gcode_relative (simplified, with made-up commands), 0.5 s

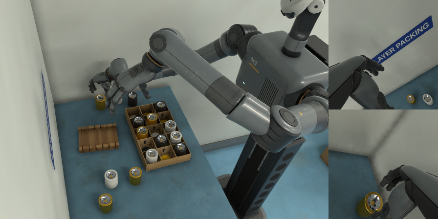R 592 -527 105, 0 -1 -100, 65 -76 1, 62, tips 17 7 124, 27 86 125, 6 86 124, -13 40 66. L 620 -19 535, 0 0 -100, -100 0 0, 96, tips 17 13 122, 29 -106 123, 6 -107 125, -18 -107 121. Base. Camera 841 611 1186, -34 -61 -71, -91 39 9

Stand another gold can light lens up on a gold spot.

T1 G91 G1 X2.7 Y0.9 Z-33.5 A0.0 B0.0 C0.0 S61.7
